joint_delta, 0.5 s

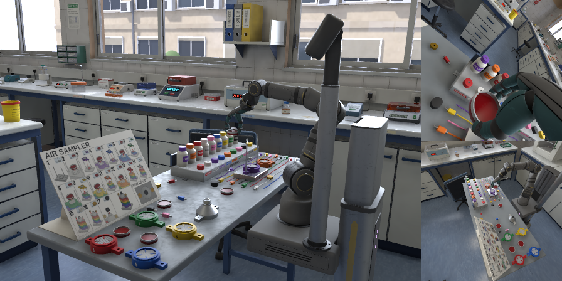R joints -39 -30 -47 106 -26 58 8, 401 -138 246, 0 1 -100, 98 -22 -1, 50, tips 14 13 104, 18 77 107, 3 74 105. Torso joints 438. Base. Camera -358 1344 606, 49 -84 -24, -86 -51 1

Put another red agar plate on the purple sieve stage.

R311429175340509526227485t500507499i500500500m500491499 B500500500
